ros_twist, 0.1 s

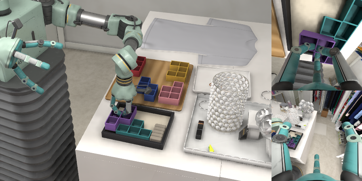R 407 -265 440, 88 26 -39, 13 -93 -33, 142, tips 0 -82 147, 71 41 147, -71 41 147. L 486 49 61, -3 -1 -100, 78 -62 -2, 4, tips 0 4 144, 12 -5 145, -12 -5 146. Base. Camera 1025 -1025 1059, -33 73 -59, 91 41 -1

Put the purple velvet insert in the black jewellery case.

right_twist: {linear: {x: 0.000, y: 0.000, z: 0.000}, angular: {x: 0.00, y: 0.00, z: 0.00}}
right_gripper: {position: 0.142}
right_thumb: {thumb_x: 0.000, thumb_y: 0.000, thumb_z: 0.000}
right_index: {index_x: 0.000, index_y: 0.000, index_z: 0.000}
right_middle: {middle_x: 0.000, middle_y: 0.000, middle_z: 0.000}
left_twist: {linear: {x: 0.001, y: 0.000, z: -0.018}, angular: {x: -0.01, y: -0.07, z: -0.09}}
left_gripper: {position: 0.000}
left_thumb: {thumb_x: 0.000, thumb_y: 0.000, thumb_z: 0.000}
left_index: {index_x: 0.000, index_y: 0.000, index_z: 0.000}
left_middle: {middle_x: 0.000, middle_y: 0.000, middle_z: 0.000}
cmd_vel: {linear: {x: 0.000, y: 0.000}, angular: {z: 0.00}}
